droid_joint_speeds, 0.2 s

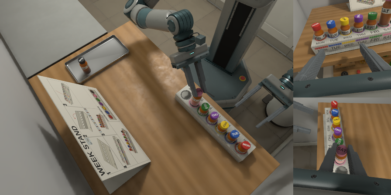R joints 58 15 -57 111 -124 77 12, 597 129 146, 29 64 -71, 91 -41 0, 29. L joints -17 43 4 141 -153 52 20, 519 321 65, 87 -24 -44, -27 -96 0, 96. Torso joints 663. Base. Camera 981 245 835, -31 -33 -89, -65 76 -5

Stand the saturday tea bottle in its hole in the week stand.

[-0.08, 0.02, -0.04, -0.03, -0.06, -0.08, -0.05, 0.91, 0.00, 0.00, 0.00, 0.00, 0.00, 0.00, 0.00, 0.25, 0.000, 0.000, 0.000, 0.00]
